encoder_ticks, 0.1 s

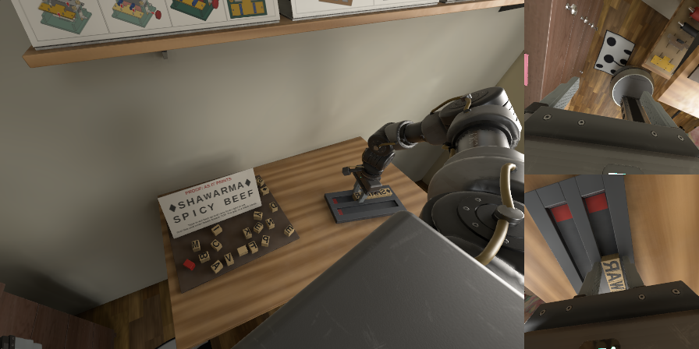R joints 77 75 -127 75 -41 8 -150, 343 -671 36, 0 1 -100, 90 -43 0, 38. L joints -59 140 26 128 -42 -4 163, 399 345 203, 0 0 -100, 0 -100 0, 110. Torso joints 848. Base. Head -35 47. Camera 116 -45 744, 56 -39 -73, -57 -82 0
2929,2905,606,2906,1578,2140,343,38,1375,3646,2341,3506,1570,1997,3901,110,848,0,0,2048,1651,2584

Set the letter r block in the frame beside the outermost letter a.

2937,2908,608,2912,1568,2136,342,41,1375,3646,2341,3505,1571,1997,3900,110,848,0,0,2048,1651,2584
